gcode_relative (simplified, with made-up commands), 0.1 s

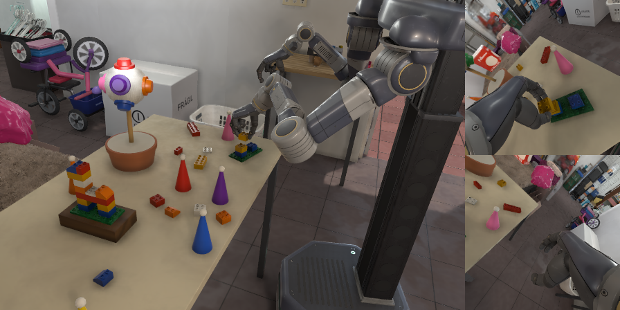R 376 -391 953, 0 0 -100, 98 -18 0, 57, tips 15 11 124, 24 82 125, 7 82 125, -10 40 66, -22 39 59. L 455 -83 844, 0 0 -100, -91 42 0, 26, tips 15 -25 124, 24 -66 125, 6 -67 125, -10 -42 57, -22 -41 51. Base. Camera 407 1106 1422, 6 -87 -49, -99 -10 5

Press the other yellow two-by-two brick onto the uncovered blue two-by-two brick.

T1 G91 G1 X0.0 Y0.0 Z0.0 A0.0 B0.0 C0.0 S56.1
T2 G91 G1 X-7.1 Y-14.3 Z-4.9 A-0.2 B0.0 C-2.4 S11.4
